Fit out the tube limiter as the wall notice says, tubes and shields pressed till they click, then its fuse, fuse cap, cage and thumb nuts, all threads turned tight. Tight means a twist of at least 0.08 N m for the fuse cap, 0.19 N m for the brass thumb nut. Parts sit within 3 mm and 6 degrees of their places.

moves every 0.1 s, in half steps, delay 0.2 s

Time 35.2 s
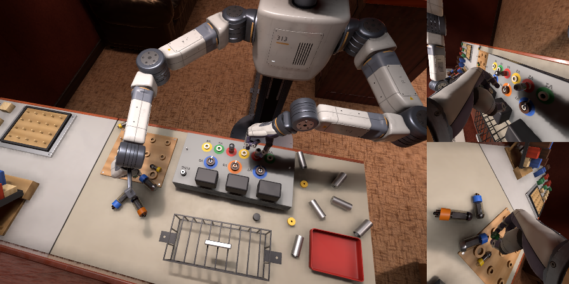C562 R421689321523595521403524498007t515532624i515562626m507544564r490541557l479541551e441632395 L525673335478584450577483438023t515480625i515426625m506457574r490460566l479461560e632639335

R624454471496532454500r500501499l500501500 L480482480445522512500e504490499
R625454471494532451500 L478484479445522512500e504494499
R625454471494532451500 L480486478446522512500
R625454471494532451500 L479486477445522512500
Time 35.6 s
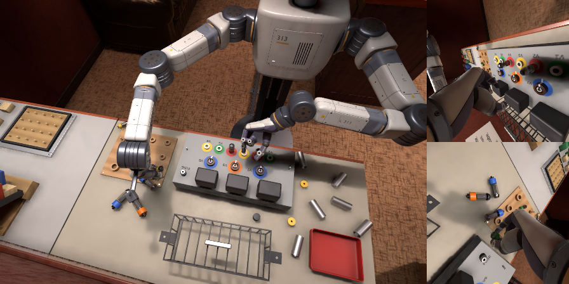C562 R446679315553584510416552515007t515532624i515562626m507545563r490542556l478542551e445631390 L520668331464559428570466437023t515480625i515426625m506457574r490460566l479461560e632637335

R625454471496530454500 L477484475445522512500
R627456472497528456500e513510488 L475484474445524512500
R625456473495526460500e510508491 L475484470446522512500
R623458473496524464500 L474484467449520511500
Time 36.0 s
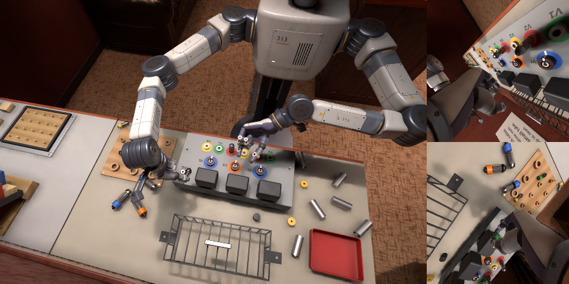C562 R471670309576565494439574527007t515532624i515562626m507545563r490542556l478542551e448633387 L515664326449527419564449443023t515480625i515426625m506457574r490460566l479461560e633638336

R613462475498520471500 L472484466455518511500
R592468481497514478500 L474486467468514507500
R565476485499508485500 L477494470479508505500
R534488493499504491500 L485496482
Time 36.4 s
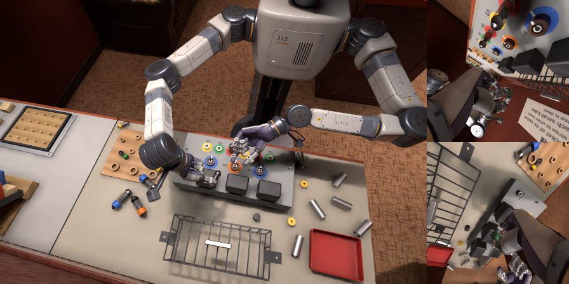C562 R493661304585549482458585533007t515532624i515562626m507545563r490542556l478542551e451635384 L510660319438499422561437452023t515480625i515426625m506457574r490460566l479461560e633641336

R514496497
hold
hold
R500500500
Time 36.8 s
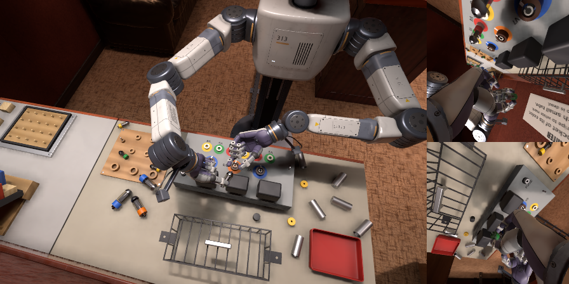C562 R497660303587546480462586533007t515532624i515562626m507545563r490542556l478542551e452635383 L508659317437495423562436454023t515480625i515426625m506457574r490460566l479461560e632642336

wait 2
L489500477503506497500t500494500i500505500
L478500456506510496500
L472498447505510498500t500494500i500505500
L476504461t500495500i500505500
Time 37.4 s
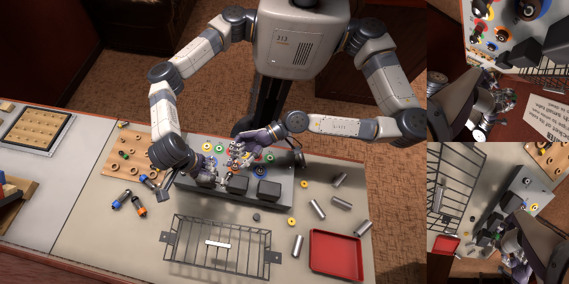C562 R497660303587546480462586533007t515532624i515562626m507545563r490542556l478542551e452635383 L507659315435497424560436452019t515477625i515429625m506457574r490460566l479461560e631638335

L484504479t500495500i500505500
L495502492t500495500i500505500
Lt500495500i500505500
hold
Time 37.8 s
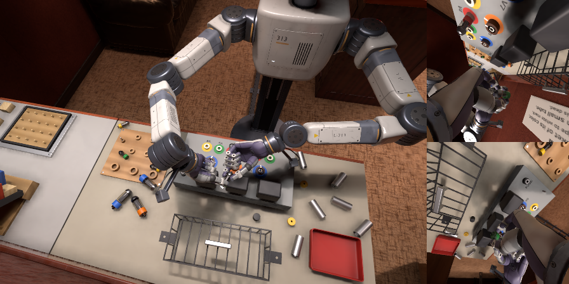C562 R497660303587546481462586533007t515532624i515562626m507545563r490542556l478542551e452635383 L502660308433499426558436449009t515470625i516435626m506457574r490460566l479461560e628634335

Lt500495498i500505498
Lt501491497i501509497m500500497r500500497l500500498
Lt501488496i502512496
Lm500500497r500500497l501500497
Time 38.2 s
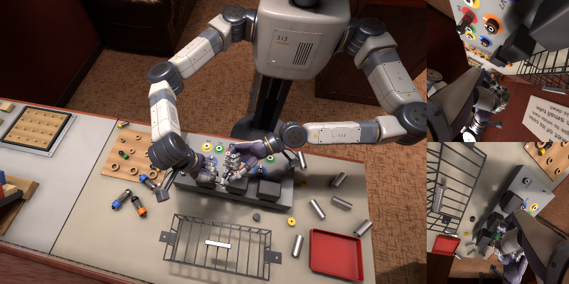C562 R497660303587546481462586533007t515532624i515562626m507545563r490542556l478542551e452635383 L503660308433499426558436449007t515469625i515437625m506456574r490460566l479461560e628634335

Lm500500497r500500497
Lm500500497r500500497l501500498
Lm500500497r500500497l500500498
Rt501506498i501494498
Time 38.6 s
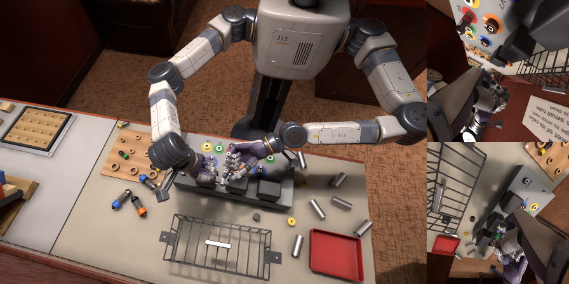C562 R497660303587546481462586533007t515532624i515562626m507545563r490542556l478542551e452635383 L503660308433499426558436449006t515468624i515437625m507456570r490460562l479460556e628634335

Rt501500500i500499500 Lm500500497r500499497l500500498
Rt500498500i500502500
Rt500496500i500504500 Lm500500497l500499498
Rt500492500i500507500m500500502r500499502l500499501 Lm500500497r499499498l500499498
Rt500494500i500506500m500501504r500497503l501498505
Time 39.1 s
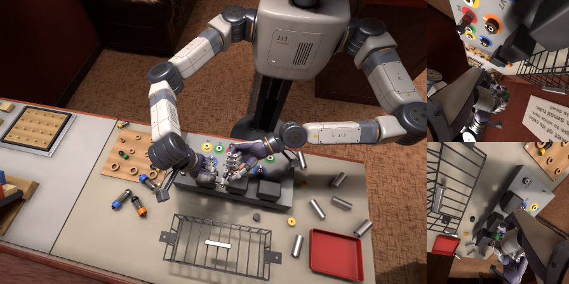C562 R497660303587546481462586533010t515530625i515564626m507545563r490542556l478542551e452635383 L503660308433499426558437449006t515468624i515437625m507456565r490459558l479460553e628634335

Ri500503500m499500506r500499506l500499503
Rm499500506r500499504l501498503 Lm500499499r500498499l500499499
R485494507499500502500m500499504l501498503
R459484519499498502500m500500502r500500502
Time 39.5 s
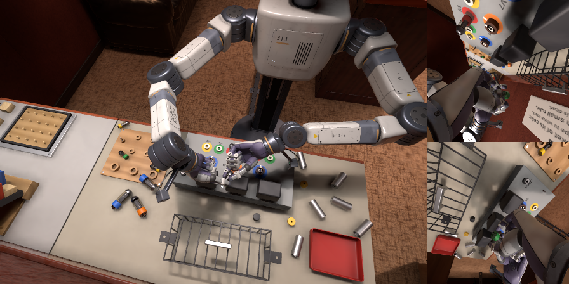C562 R497660303587546480462586533020t515523624i515570626m506545568r490540561l478540555e452635383 L503660308433499426558437449006t515468624i515437625m507456563r490458556l478459552e628634335

R426484539493488506500m500500502r500500502 L499502508505498498500
R401498562484472513500r500500502l500500502 L494506523513496494500
R390514575478458520500m500500502r500500502e439494574 L490512539523494489500
R388526580474450525500r500500502 L488514549533494486500
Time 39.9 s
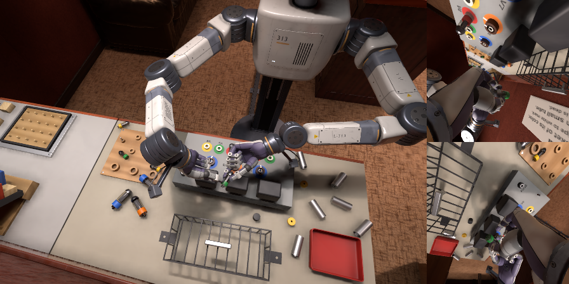C562 R488658308586548483458586529020t515523624i515571626m506545572r490540564l479538558e446634390 L503660309433501425558437448006t515468624i515437625m507455562r490457556l478458551e628633334

R393530578473446528500m500499501l500501501 L490514550540492483500
R401530572470442530500m500499501 L488512549544490480500
R409530569470440530500 L490514545546490479500
R414530566470440530500 L489514543546490479500
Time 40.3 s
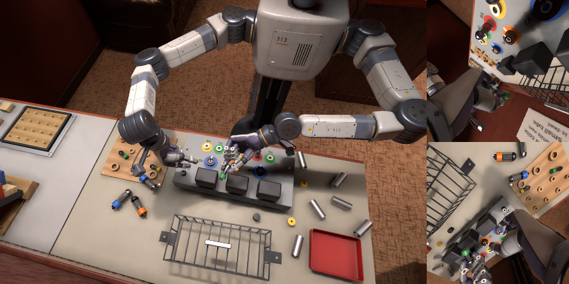C562 R467663323580560501440580498019t515523624i515571626m506544573r490540566l479539559e435635406 L501663318438523425555444438006t515468624i515437625m507455562r490457556l478458551e622627334

R416528565470442530500 L488512538546490479500
R422528563470442530500 L489512536546490479500
R422528561470442530500e476490602 L489510536547490481500
R424528562470440530500e481488604 L491512537547490481500
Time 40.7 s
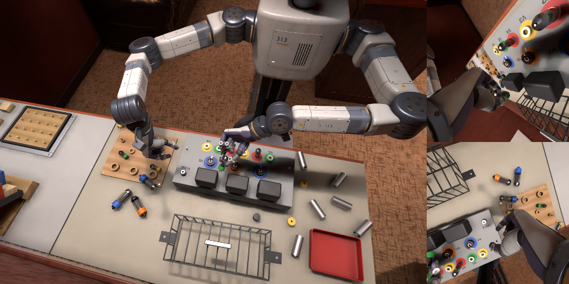C562 R450669336563576516435563458019t515523624i515571626m506543574r490540566l479539560e428636423 L499667326448553433553457426006t515468624i515437625m507455562r490457556l478458551e614623335

R423526564470440530500 L489514536548490479500
R425528564470442530500 L489516536546490479500
R423528564470442530500 L488516538546490479500
R425528564470442530500 L489516536545490480500
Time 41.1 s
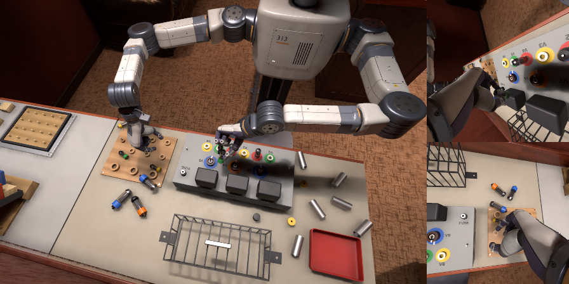C562 R434675348540590520448540424019t515523624i515571626m506543574r490540566l479539560e426633443 L498671333461577450553475419006t515468624i515437625m507455562r490457556l478458551e607625335

R422528567468442529500 L488522538545490480500
R421530569468442529500 L487524540545492480500e460524511
R419530570469442527500 L489528543538492482500
R416532572471444528500 L491528537531494486500
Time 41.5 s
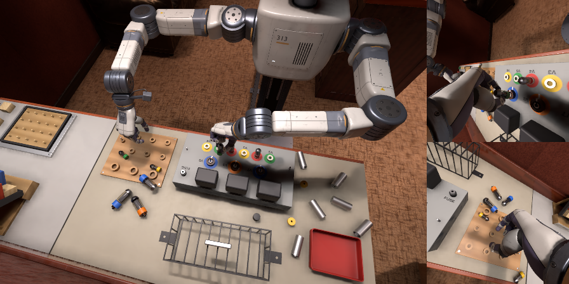C562 R419680360516598511476515404019t515523624i515571626m506543574r490540566l479539560e427627462 L496675342475593474556492418006t515468624i515437625m507455562r490457556l478458551e599630337

R414532573473446528500 L492528529523494489500
R411534574473448528500e513504545 L496526518
R409536575473450526500e509524533 L498522506
R406542576475452523500e505530517 L499516502
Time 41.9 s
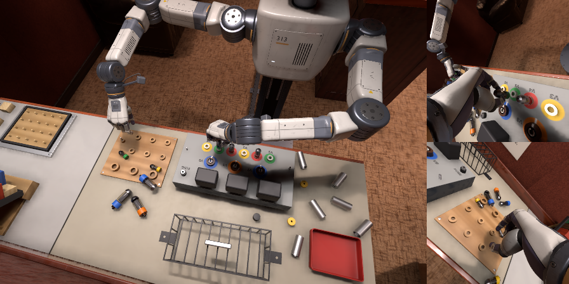C562 R402687373497600495511495401019t515523624i515571626m506543574r490540566l479539560e431624474 L494680349484598492559503420006t515468624i515437625m507455562r490457556l478458551e594634338

R410548576480458520500e496524499
R430548557486470516500
R455542535490482511500
R479528516
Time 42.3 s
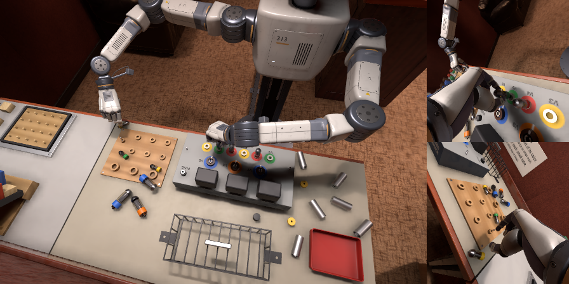C562 R384695387487596477540484410019t515523624i515571626m506543574r490540566l479539560e431629475 L494683350484598493560504420006t515468624i515437625m507455562r490457556l478458551e594635338

R492512505499496502500
hold
hold
hold
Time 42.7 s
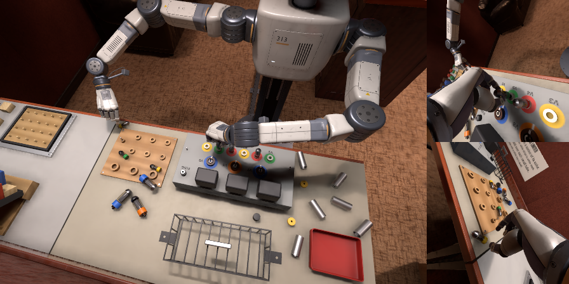C562 R380699390485595473545482413019t515523624i515571626m506543574r490540566l479539560e430630473 L494683350484598493560504420006t515468624i515437625m507455562r490457556l478458551e594635338

L501502498
L501506498
L501510498
L500510500
L500510500
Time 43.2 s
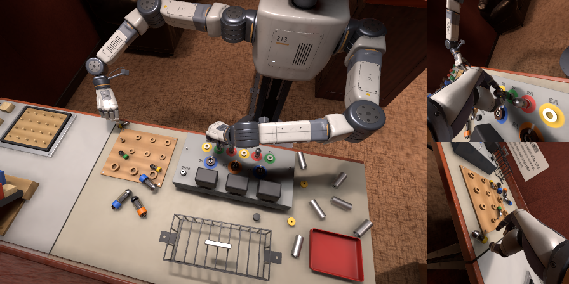C562 R380699390485595473545483413019t515523624i515571626m506543574r490540566l479539560e430630473 L494683349484598493560504420006t515468624i515437625m507455562r490457556l478458551e594636338

L500510500
L500508500
hold
hold
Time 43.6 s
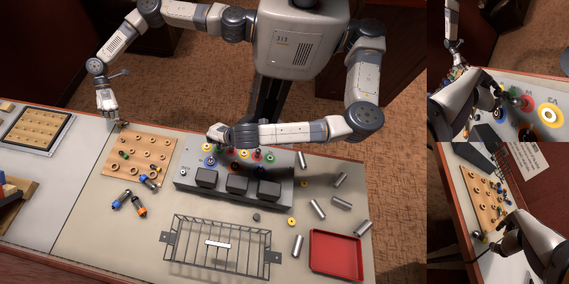C562 R380699390485595473545483413019t515523624i515571626m506543574r490540566l479539560e430630473 L494685349484598493560504420006t515468624i515437625m507455562r490457556l478458551e594637338

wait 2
R501526498500498500500t500501500i500499500 Lt502480493i504521492m500500502r500500501l500500501
R501550496499496502500 L500508500t504468486i506532485
R501562498 L500518500t505463482i507536481m500500501
R499552497 L500528500l501500500
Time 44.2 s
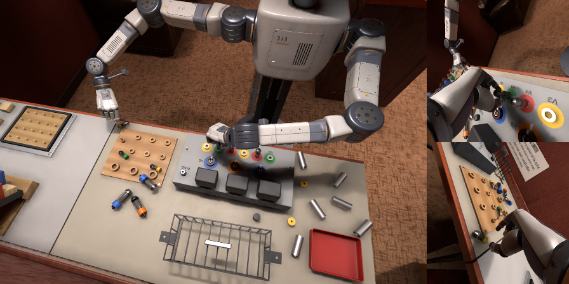C562 R380702390485595473546483413018t515523624i515570626m506543574r490540566l479539560e430630471 L495685349484598493560504420006t515467624i517438625m507455563r490457556l478458551e594637338

R498532499 L502534501i507536481m500500499r500500499
L502538501l500500499
L498532499t506464482
hold
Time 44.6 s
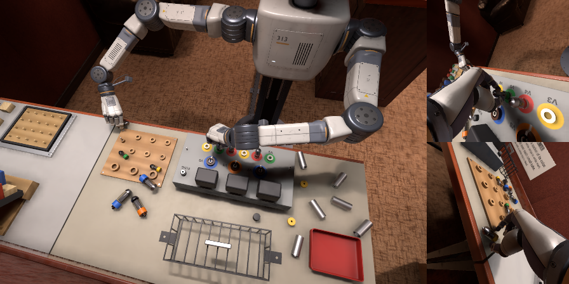C562 R381710390485595473547483414018t515524624i515570626m506543574r490540566l479539560e429631467 L495687349483598493560504420005t513466624i515438625m507455563r490457556l478458552e595638338

L498522499
L498512499
L498510499
hold
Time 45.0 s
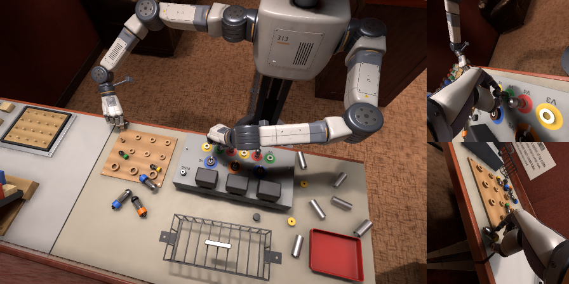C562 R381710390485595473547483414018t515524624i515570626m506543574r490540566l479539560e429631467 L495687350483598493560504420005t513467624i515438625m507455563r490457556l478458551e595638338

hold
L498502499500500500500
Ri499499500
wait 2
Ri500499499 L498500499
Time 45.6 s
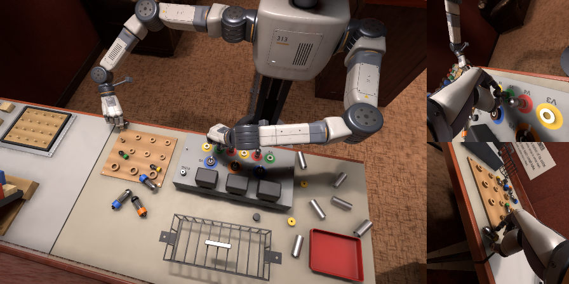C562 R380710390485595473547483414018t515524624i515570626m506543574r490540566l479539560e429631468 L495687349483598493560504420005t514467624i516438625m507455563r490457556l478458551e595638338

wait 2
Ri500499500
Rt500505500i500496500 Lt504473489i505526489
Lt501492498i501508498
Rt500505500i500496500 Lt500501500i500499500
Rt500505500i501495500 Lt500503500i500497500
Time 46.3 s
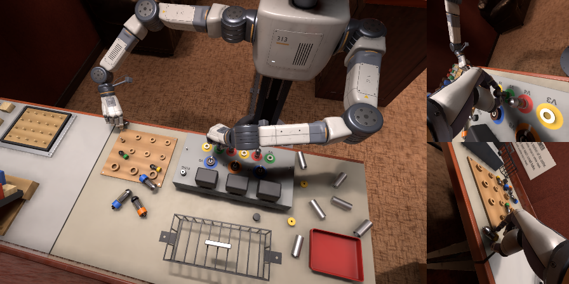C562 R380710390485595473547483414013t515527624i515568625m506543574r490540566l479539560e429631468 L495687349484598493560504420006t514468624i515438625m507455563r490457556l478458551e595638338

Rt500504500 Lt500506500i500495500m500500501
Rt500504500i501494500 Lt501512500i500488500m500500502r500501502l500501501
Rt500502500i501493500 L500502500t501510500i500491500m500502507r500502506l501502505
Rt500499500 Lt501505500i500496500m500502508r500501505l501501504
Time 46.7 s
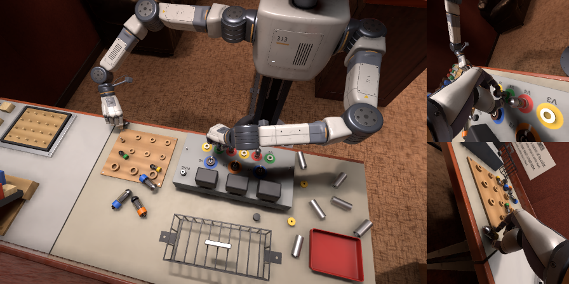C562 R380710390485595473547483414009t515532625i515567626m506543574r490540566l479539560e429631468 L494687349483598493560504420017t514475624i515431625m507455564r490457556l478459551e595638338

Ri501491499 Lm499501507r500501503l501501506
Ri501490499 Lm499499504r500502503
Ri501490499 Lr500502503l501501503
Ri501489499 Lm500499501r500500502
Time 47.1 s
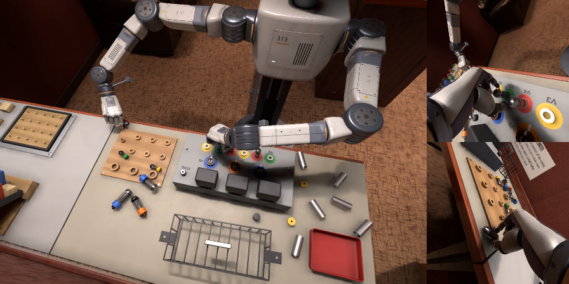C562 R381709389485595472547482414008t515530625i515563627m506543574r490540566l479539560e429631468 L495687349483598493560504420023t515480624i515426625m506457573r490460562l479461558e595638338

Rt500505499i501491498 Lm500500501r500500502l500500501
Rt501510497i502488495m500500498r500501498l500500498
Rt501515496i502485494m500500497r500500497l501500497 Lr500500502
Rm500500497r500500497 Lr500499501
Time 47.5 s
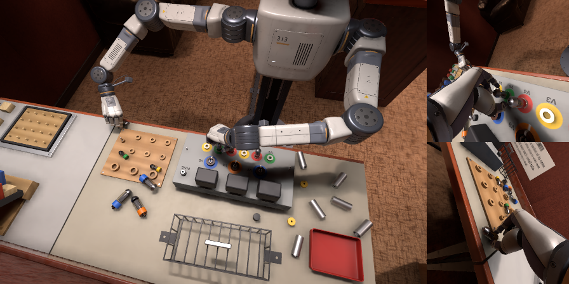C562 R381709389485595472547482414006t515531625i515560628m506543573r490540565l478539559e429631468 L495687349483598493560504420023t515480624i515426625m506457574r490461565l479461559e595638338

R499502502i503483494m500500497r500500497l501501497 L498496499
R508476496m500500497r500500497 L498484499499500497500
R526450486501502498500m500500497r500500497l500500498 L502466494502500501500
R562432465502508494500t501512497i502485496m500500497r500500497l500500498 L517446483508494514500
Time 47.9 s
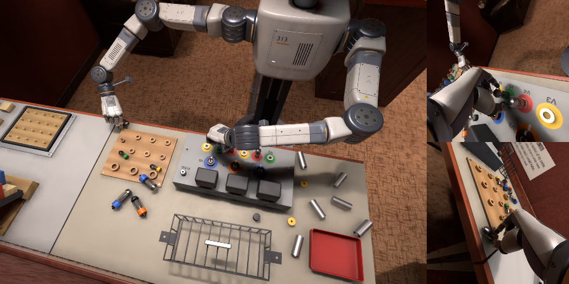C562 R381709390485595473547483413005t515532625i515560627m506544569r490540561l479540555e429631469 L495686349484598493560504420023t515480624i515426625m506457574r490460566l479461560e595638338

R593432449503512492500t501508498i502489497m500500497l500500498e516490549 L533434467515486529500
R615438436505514491500t501507498i501491497r500501499 L544438456520480539500
R619444431504516489500t501509498r499502500l500501500 L542448454523480542500e603544491
R619452431505518487500i501492498 L537460458525478543500
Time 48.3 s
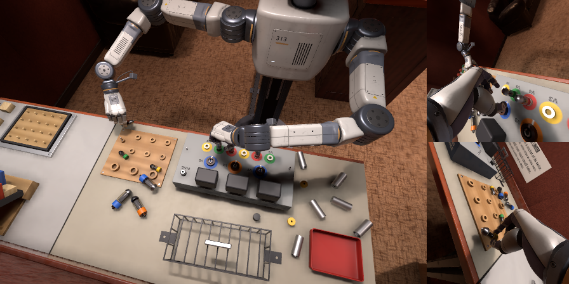C562 R396696381487596476541483410007t515530625i516559627m507544566r490540558l479540553e432628477 L499675345470595498564519425023t515480624i515426625m506457574r490460566l479461560e606639336

R618456434505520487500m500500501 L533464461524478545500
R620456433507522486500t501511497i501490497m500501500 L535468462524478545500
R623454432505524485500t501511497i502487496m500501499r500500499l500500499 L538468461524480545500
R621454431506524483500t501513497i502486496m500501498r500501498 L538468461524480545500
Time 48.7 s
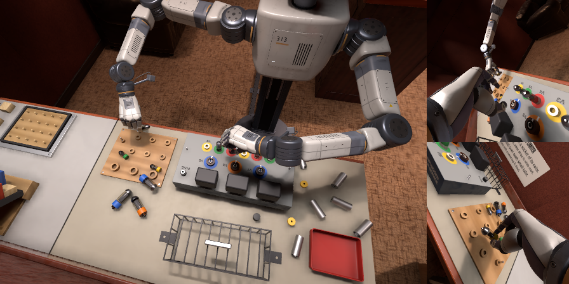C562 R419687369492598481528484405006t515531625i515560627m507544566r490542559l478541553e432624477 L505667337443582506563548440023t515480624i515426625m506457574r490460566l479461560e623652337

R618456433506524483500t501514496i502486495m500500498l500500498 L535470462524478545500e551576536
R616456432508524484500t502515496i503485495m500500498r500501498 L536468460525478543500
R616456432507526486500l500501499 L537466458523478542500
R616456432507526486500 L537464456520480539500
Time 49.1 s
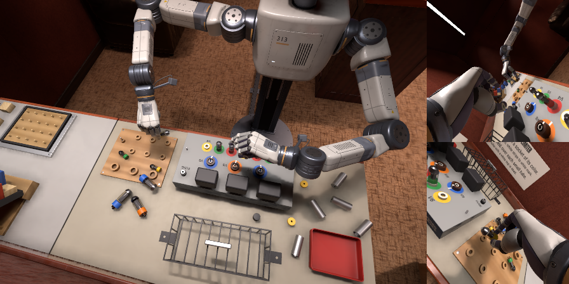C562 R442679356499599486512486402006t515531625i516559627m507545564r490543557l478541551e429626468 L511659330421561508553574458023t515480624i515426625m506457574r490460566l479461560e633666343

R618456433505524485500 L532468459517484534500
R618454433505524485500e490528371 L519476466513490524500
R618456433507522486500e500522360 L504486478508494514500
R618454433507522488500 L497492490
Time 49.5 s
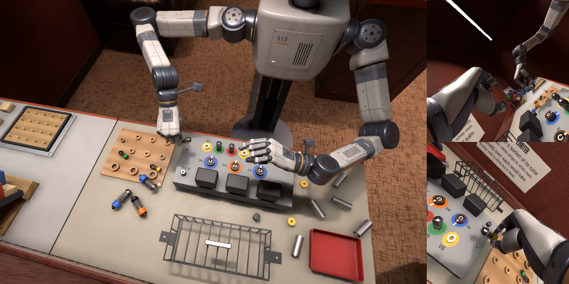C562 R465670343506599490495490401006t515531625i517559627m507545563r490543556l478542551e426633447 L517653322409541504539588472023t515480624i515426625m506457574r490460566l479461560e635677350

R618456433507518488500
R615458436503516491500t502513496i501487496
R607460441503514492500t502512496i501489496
R587468453502510494500t501509498i500492498m500500501r500500501l501499501e542488396
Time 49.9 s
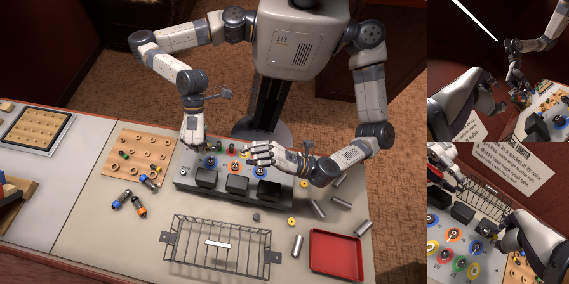C562 R487662331513599492482495402006t515531625i516559627m507545563r490543556l478542551e430635418 L516652320408539504537589474023t515480624i515426625m506457574r490460566l479461560e634678351

R561478467502506494500m500500502r500499502
R531488484m500499503l501499502
R511496493t501508498r500499502
hold
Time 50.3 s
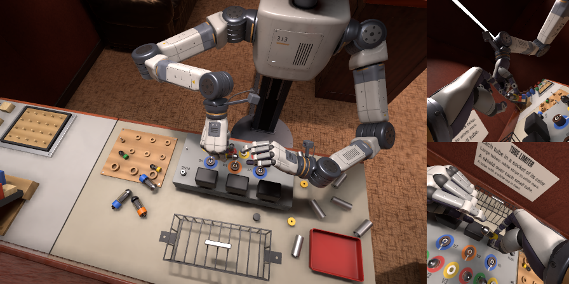C562 R501657324516598493477497403006t516531625i515560627m507544565r490542558l478541552e436633403 L517652320408539504537589474023t515480624i515426625m506457574r490460566l479461560e634678351

L500500500
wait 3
L496502501t500499500
L480514503501500503500t500495500i500504500
L462524505501500504500
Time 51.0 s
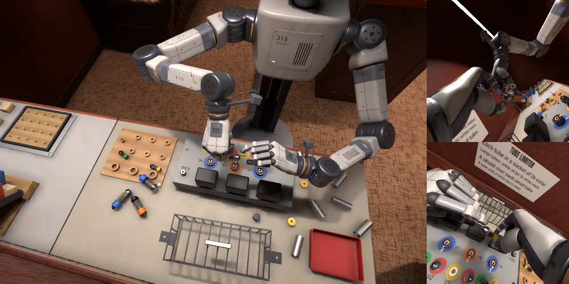C562 R501657324516598493477497403006t516531625i515560627m507544566r490542559l478541553e437633403 L516652321408539504537589474023t515480624i515426625m506457574r490460566l479461560e634678351

L457528508t500496500i500505500
L463520508t500496500i500505500e470508500
L479510505i500505500
Lt500496500i500505500
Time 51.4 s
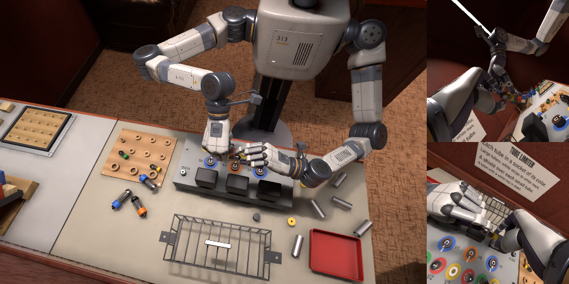C562 R501657324516598493477497403006t516531625i515560627m507544566r490542559l478541553e437633403 L510655321407537504535590474016t515475624i515431625m506457574r490460566l479461560e628681352

L500500500500500500500t500496500i500505500
Lt500496500i500505500
Lt500501500i500505500
Lt500498499i500502499
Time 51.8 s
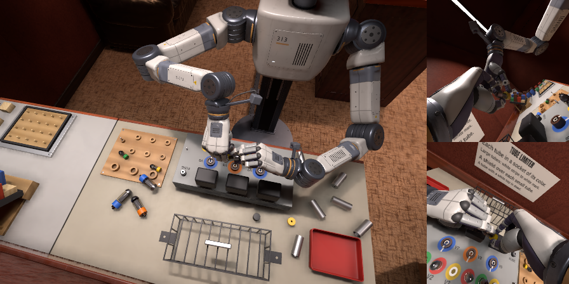C562 R501657324516598493477497403006t516531625i515560627m507544566r490542559l478541553e437633403 L508656322407537504535590474009t515471624i516437626m506457574r490460566l479461560e627681352

Lt501493498i501506498m500500499r500500499l500500499
Lt501488497i501509497m500500497r500500497l501500497
Rt500509497m500500501l500500501 Lt501488497i501510497
Rt500504499i501495499 Lt501488497m500500497r500500497l501499497
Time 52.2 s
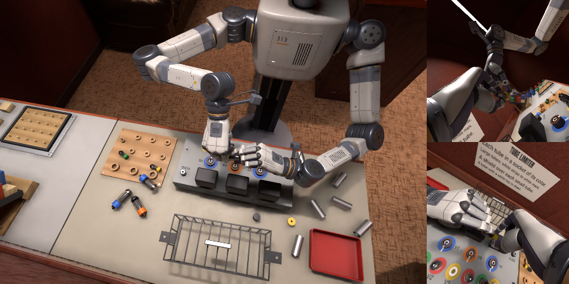C562 R501657324516598493477497403006t516531625i515560627m507544566r490542559l478541553e437633403 L508656322407537504535590474008t515471624i516439625m506456574r490460565l478461559e627681352

Rt500500501i500499500m500500499l500500499 Lm500500497r500500497
Rt500498500i500502500m500500499l500500499 Lm500500497l500500498
Rt500496500i499504500 Lm500500497r500500497l500500498
Rt500491499i499512498m500500502r500500502l500500502
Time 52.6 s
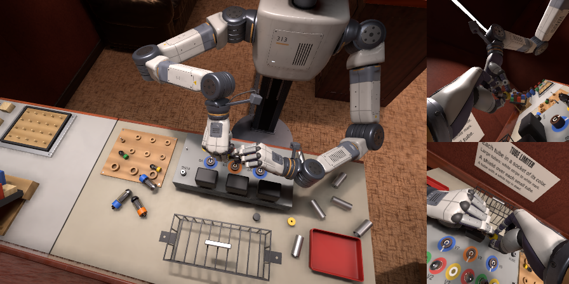C562 R501657324516598493477497403008t516530626i515561627m507544566r490542559l478541553e437633403 L508656322407537504535590474007t515470624i515439625m506456570r491460561l479460555e627681352

Rt500490499m500501503r500499504 Li502510497m500500497r500499497l500499498
Rt499496499i500506499m500501504r500499505
Rt499501500m499501504r500499503l500500502 Lm500500497r499499498l500499498
R490488503502502501500m499500502r500500502
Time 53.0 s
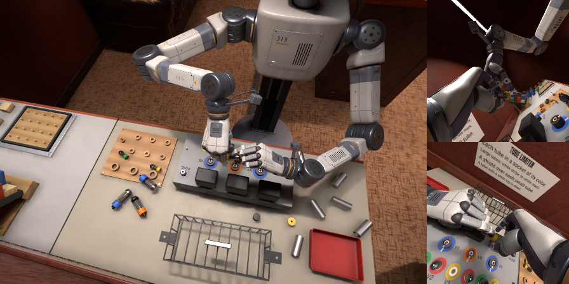C562 R501657324516598493477497403022t516521625i514571625m507544568r490541562l478541555e437633403 L508656322407537504535590474007t515470624i516439625m506456566r491459558l479460553e627681352

R471468509501502503500i500499500m500500502r500500502
R438466518504504508500m500500502l500500502 L502504505498502495500m500499498r500499499l500499499
R400490527507506515500 L506512513493506489500
R375522533511510521500i500499500l501498503 L508518524489510479500
